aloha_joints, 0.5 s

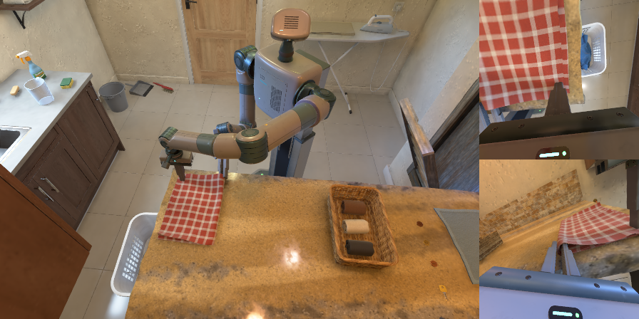R joints 1 -5 -27 131 -154 60 7, 513 119 26, 62 76 -18, 61 -61 -50, 14. L joints 101 10 -110 80 -76 75 -69, 658 1 17, 0 0 -100, 72 -70 0, 0. Torso joints 845. Camera 903 728 1013, -40 -50 -77, -77 63 -1
[1.761, 0.176, -1.922, 1.390, -1.321, 1.301, -1.196, 0.00, 0.016, -0.094, -0.468, 2.279, -2.680, 1.045, 0.128, 0.11, 0.845]

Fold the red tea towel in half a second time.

[1.768, 0.178, -1.917, 1.391, -1.315, 1.308, -1.198, 0.00, 0.065, -0.064, -0.416, 2.402, -2.662, 1.252, 0.217, 0.11, 0.845]
